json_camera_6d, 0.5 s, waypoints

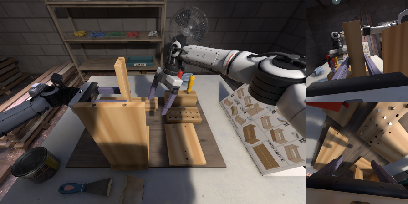R 18 12 574, -33 81 49, 50 59 -63, 115. L -98 -19 418, 100 0 -1, 0 68 -73, 57. Base. Head 0 43. Camera 528, 0 -73 -68
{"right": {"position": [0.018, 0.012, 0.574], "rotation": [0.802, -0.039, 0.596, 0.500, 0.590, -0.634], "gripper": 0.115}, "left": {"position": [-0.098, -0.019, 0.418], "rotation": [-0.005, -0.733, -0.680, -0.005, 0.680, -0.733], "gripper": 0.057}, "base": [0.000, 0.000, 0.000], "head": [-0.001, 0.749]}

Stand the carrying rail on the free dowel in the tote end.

{"right": {"position": [0.018, 0.012, 0.574], "rotation": [0.802, -0.039, 0.596, 0.500, 0.590, -0.634], "gripper": 0.115}, "left": {"position": [-0.098, -0.006, 0.430], "rotation": [0.004, -0.730, -0.684, 0.008, 0.684, -0.730], "gripper": 0.047}, "base": [0.000, 0.000, 0.000], "head": [0.002, 0.749]}
